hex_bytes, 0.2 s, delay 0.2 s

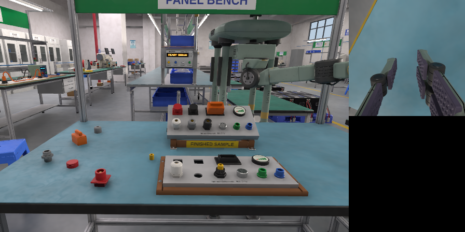R 607 258 539, 0 100 0, -57 0 82, 29. Base. Camera 336, 0 26 97, 100 -1 0

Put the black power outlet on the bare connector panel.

801A2F70D800800800A19800800800
